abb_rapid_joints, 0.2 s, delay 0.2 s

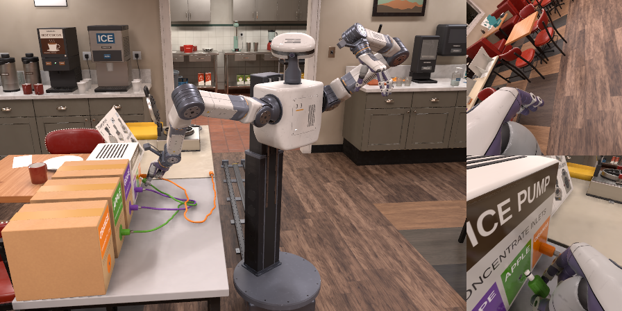R joints -13 108 -118 117 16 -18 -75, -262 -563 54, -22 -45 -86, -89 45 0, 6, tips 16 32 124, 15 61 125, 6 45 63, -10 43 56, -22 42 51. L joints 134 30 -80 112 -79 100 -96, 397 51 473, 0 0 -100, -100 0 0, 96, tips 15 12 123, 21 -106 124, 4 -106 125, -13 -107 122, -28 -104 102. Torso joints 674. Base. Camera 1227 -1285 739, -73 59 -33, 63 78 0
T_ROB_R: MoveAbsJ [-13.2,107.7,-118.2,117.2,16.5,-18.0,-75.4], vmax, fine, tool0;
T_ROB_R: g_MoveTo 6.3;
T_ROB_R: Set_thumb [16.5,31.8,124.0];
T_ROB_R: Set_index [15.4,61.2,125.0];
T_ROB_R: Set_middle [6.4,45.1,62.9];
T_ROB_R: Set_ring [-10.4,42.7,55.6];
T_ROB_R: Set_little [-22.0,42.1,50.5];
T_ROB_L: MoveAbsJ [134.0,29.8,-79.8,112.4,-79.1,100.2,-95.9], vmax, fine, tool0;
T_ROB_L: g_MoveTo 96.0;
T_ROB_L: Set_thumb [15.0,12.0,123.1];
T_ROB_L: Set_index [21.1,-105.7,124.2];
T_ROB_L: Set_middle [4.0,-106.2,125.3];
T_ROB_L: Set_ring [-12.6,-106.9,121.5];
T_ROB_L: Set_little [-28.2,-104.4,102.2];
Set_torso [674.4];
Set_base [0.0,0.0,0.0];

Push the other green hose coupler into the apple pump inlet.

T_ROB_R: MoveAbsJ [-13.2,107.4,-118.6,115.8,16.3,-16.9,-75.2], vmax, fine, tool0;
T_ROB_R: g_MoveTo 0.0;
T_ROB_R: Set_thumb [16.6,50.4,117.9];
T_ROB_R: Set_index [18.4,42.2,118.0];
T_ROB_R: Set_middle [6.4,45.2,62.9];
T_ROB_R: Set_ring [-10.6,43.0,55.2];
T_ROB_R: Set_little [-21.6,42.1,50.5];
